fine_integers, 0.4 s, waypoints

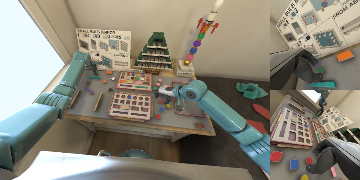R 460 -135 818, 1 1 -100, 68 73 2, 45, tips 15 17 124, 21 76 125, 4 77 125. L 680 350 818, 2 1 -100, -93 -38 -2, 38, tips 15 -21 124, 21 -73 126, 4 -73 125. Base. Head 4 54. Camera 150 5 1330, 59 4 -81, 7 -100 0
45971,-13507,81814,11420,29177,296,4456,1514,1697,12413,2105,7650,12532,422,7658,12491,68013,35038,81808,-25933,17398,-206,3762,1505,-2050,12408,2090,-7293,12557,442,-7332,12490,0,0,0,715,9425

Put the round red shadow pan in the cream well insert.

46090,-13525,79724,11421,29175,294,3372,1518,2297,12415,2102,6935,12534,423,7089,12490,67963,35061,81812,-25973,17386,-166,3729,1517,-2191,12412,2120,-7264,12511,440,-7341,12481,-9,3,-1,737,9405
